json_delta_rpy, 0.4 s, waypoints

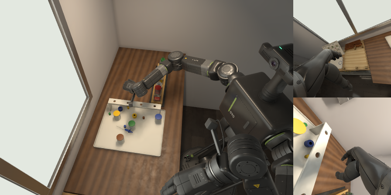R 477 -502 145, -32 -42 -85, 72 -69 7, 27, tips 15 17 124, 15 76 125, 6 43 74, -10 40 66, -21 39 60. L 480 234 560, 0 0 -100, -100 0 0, 96, tips 15 12 123, 21 -106 124, 4 -106 125, -13 -107 122, -28 -104 102. Base. Camera 618 339 1154, -17 -59 -79, -96 28 0

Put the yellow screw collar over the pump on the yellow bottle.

{"right": {"position": {"x": 23.7, "y": 96.6, "z": -14.7}, "rotation": {"roll": -4.9, "pitch": 3.7, "yaw": 15.8}, "grip": 0.28, "thumb": {"thumb_x": 0.1, "thumb_y": 0.3, "thumb_z": 0.3}, "index": {"index_x": -0.4, "index_y": 0.3, "index_z": 0.2}, "middle": {"middle_x": -0.1, "middle_y": 0.0, "middle_z": 0.1}, "ring": {"ring_x": -0.2, "ring_y": 0.0, "ring_z": -0.5}, "little": {"little_x": 0.2, "little_y": 0.0, "little_z": 0.1}}, "left": {"position": {"x": -0.1, "y": 0.6, "z": -0.1}}, "base": {"forward": -0.2, "left": 0.0, "turn_left": 0.0}}
